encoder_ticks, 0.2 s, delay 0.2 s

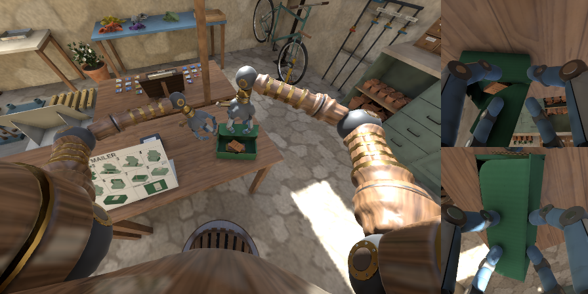R joints 29 75 -85 102 74 -97 114, 663 -35 1025, 4 0 -100, 73 -68 3, 68, tips 0 -44 179, 44 -1 179, 0 44 179, -43 0 179. L joints 54 69 -97 99 88 -61 -86, 692 131 919, 7 -51 -86, 62 69 -36, 60, tips 0 40 179, 39 0 179, 0 -40 179, -39 0 179. Torso joints 393. Base. Camera 109 9 1626, 56 6 -83, 10 -99 0
2376,2906,1084,3211,2895,942,3348,68,0,-44,179,44,-1,179,0,44,179,-43,0,179,2657,2833,940,3173,3044,1350,1072,60,0,40,179,39,0,179,0,-40,179,-39,0,179,393,0,0,2048

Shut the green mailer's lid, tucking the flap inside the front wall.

2376,2905,1084,3212,2894,943,3348,68,0,-43,179,44,-1,179,0,43,179,-44,-1,179,2650,2831,941,3174,3039,1350,1080,60,0,40,179,40,0,179,0,-40,179,-39,0,179,393,0,0,2048
